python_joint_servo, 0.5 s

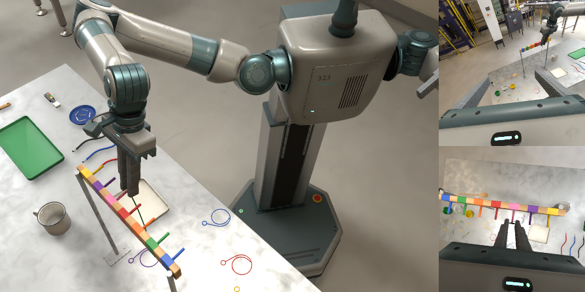R joints 38 116 -17 118 -74 89 75, 376 -595 1311, 25 -16 -95, -82 -55 -13, 17. L joints 96 26 -29 115 -83 89 21, 480 15 1548, 32 -82 -47, -94 -31 -10, 128. Torso joints 809. Camera 889 -480 2076, -61 11 -79, 18 98 0
right.servo_j([0.658, 2.023, -0.291, 2.062, -1.296, 1.548, 1.305])
right.gripper.move(0.017)
left.servo_j([1.681, 0.460, -0.499, 2.003, -1.447, 1.547, 0.360])
left.gripper.move(0.128)
torso.move(0.809)

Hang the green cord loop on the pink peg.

right.servo_j([0.625, 2.005, -0.283, 2.016, -1.327, 1.544, 1.273])
right.gripper.move(0.014)
